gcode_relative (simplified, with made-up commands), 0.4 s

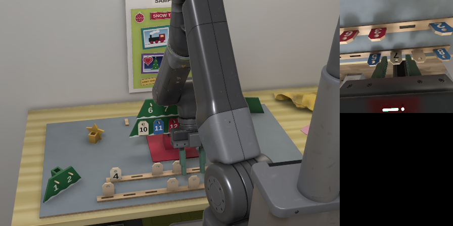R 369 15 62, -35 0 -94, 0 -100 0, 42. Base. Camera -545 274 838, 83 -17 -53, -19 -98 1

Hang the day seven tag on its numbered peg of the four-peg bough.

G91 G1 X-3.6 Y0.6 Z-9.4
